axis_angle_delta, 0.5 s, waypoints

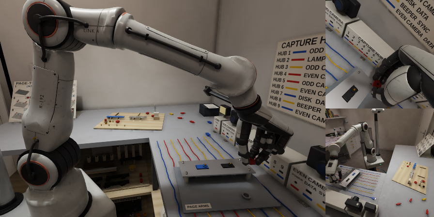R 492 -415 94, -1 1 -100, 88 -47 -2, 15, tips 21 47 176, 34 84 178, 9 84 178, -14 61 80, -31 59 73. Base. Camera -17 -500 380, 71 65 -27, 67 -74 0

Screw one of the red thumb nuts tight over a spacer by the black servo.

position: -0.2 -0.5 -0.9; rotation: -0.96 0.13 -0.25 0.5; gripper: 0.1; thumb: 0.1 1.0 -0.3; index: -0.1 -0.5 -0.2; middle: 0.0 -0.5 -0.2; ring: 0.0 0.0 0.0; little: 0.1 0.0 0.1
base: 0.0 0.0 0.0
